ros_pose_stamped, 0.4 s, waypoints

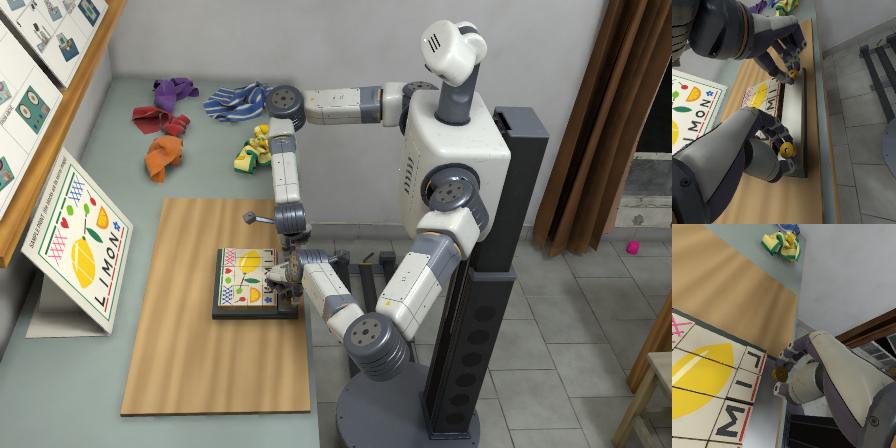R 393 -84 855, 0 0 -100, -18 -98 0, 20, tips 15 30 124, 24 64 125, 6 65 125, -10 40 66, -22 39 59. L 395 86 854, 0 0 -100, -45 90 0, 19, tips 15 -29 124, 24 -64 125, 6 -63 125, -10 -40 66, -21 -39 59. Base. Camera 471 1316 2029, -11 -79 -61, -99 8 7
right_pose: {position: {x: 0.3935, y: -0.0839, z: 0.8553}, orientation: {x: -0.996, y: 0.092, z: 0.002, w: 0.000}}
right_gripper: {position: 0.0198}
right_thumb: {thumb_x: 0.0149, thumb_y: 0.0298, thumb_z: 0.1244}
right_index: {index_x: 0.0240, index_y: 0.0643, index_z: 0.1254}
right_middle: {middle_x: 0.0063, middle_y: 0.0649, middle_z: 0.1250}
right_ring: {ring_x: -0.0098, ring_y: 0.0402, ring_z: 0.0658}
right_little: {little_x: -0.0216, little_y: 0.0391, little_z: 0.0593}
left_pose: {position: {x: 0.3945, y: 0.0856, z: 0.8537}, orientation: {x: 0.229, y: -0.973, z: 0.000, w: 0.000}}
left_gripper: {position: 0.0194}
left_thumb: {thumb_x: 0.0150, thumb_y: -0.0291, thumb_z: 0.1242}
left_index: {index_x: 0.0240, index_y: -0.0638, index_z: 0.1252}
left_middle: {middle_x: 0.0065, middle_y: -0.0633, middle_z: 0.1249}
left_ring: {ring_x: -0.0098, ring_y: -0.0402, ring_z: 0.0655}
left_little: {little_x: -0.0215, little_y: -0.0390, little_z: 0.0590}
base: {forward: 0.0000, left: 0.0000, turn_left: 0.000}

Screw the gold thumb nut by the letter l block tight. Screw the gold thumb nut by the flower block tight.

right_pose: {position: {x: 0.3935, y: -0.0844, z: 0.8552}, orientation: {x: -0.942, y: 0.334, z: 0.001, w: 0.000}}
right_gripper: {position: 0.0019}
right_thumb: {thumb_x: 0.0193, thumb_y: 0.0639, thumb_z: 0.1098}
right_index: {index_x: 0.0212, index_y: 0.0469, index_z: 0.1193}
right_middle: {middle_x: 0.0052, middle_y: 0.0478, middle_z: 0.1178}
right_ring: {ring_x: -0.0098, ring_y: 0.0402, ring_z: 0.0606}
right_little: {little_x: -0.0205, little_y: 0.0401, little_z: 0.0550}
left_pose: {position: {x: 0.3939, y: 0.0861, z: 0.8533}, orientation: {x: -0.017, y: -1.000, z: -0.001, w: 0.000}}
left_gripper: {position: 0.0027}
left_thumb: {thumb_x: 0.0171, thumb_y: -0.0570, thumb_z: 0.1137}
left_index: {index_x: 0.0215, index_y: -0.0489, index_z: 0.1201}
left_middle: {middle_x: 0.0060, middle_y: -0.0510, middle_z: 0.1196}
left_ring: {ring_x: -0.0097, ring_y: -0.0402, ring_z: 0.0602}
left_little: {little_x: -0.0200, little_y: -0.0392, little_z: 0.0548}
base: {forward: 0.0000, left: 0.0008, turn_left: 0.000}
